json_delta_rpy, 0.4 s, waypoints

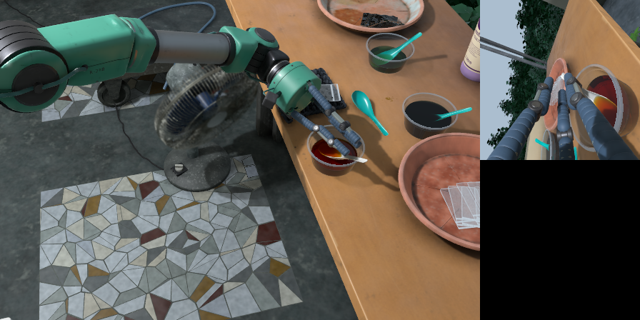R 1084 157 86, 42 -88 -19, -82 -29 -49, 24. Camera 700 -502 841, 16 65 -74, 97 -24 0

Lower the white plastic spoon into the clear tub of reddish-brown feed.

{"arm": {"position": {"x": -8.3, "y": 16.2, "z": 61.3}, "rotation": {"roll": 9.5, "pitch": 4.7, "yaw": 0.1}, "grip": 0.50}}
